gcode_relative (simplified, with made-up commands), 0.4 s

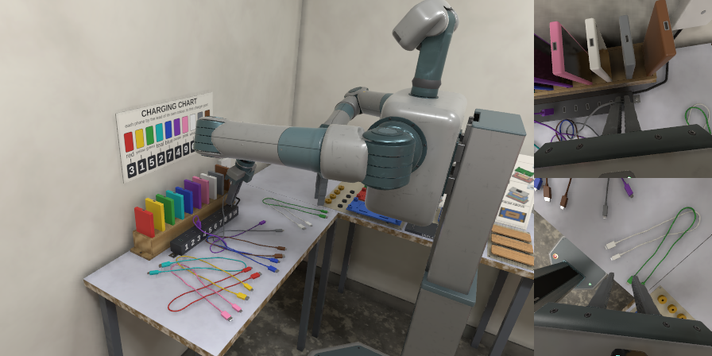R 361 -226 100, 0 0 -100, 58 -82 1, 42. L 663 -61 71, 33 0 -94, 0 -100 0, 7. Base. Camera -51 961 733, 44 -80 -41, -86 -50 6

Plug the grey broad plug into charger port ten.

T1 G91 G1 X-0.3 Y0.0 Z0.2
T2 G91 G1 X0.1 Y1.0 Z-10.8 A0.0 B0.0 C0.0 S0.0
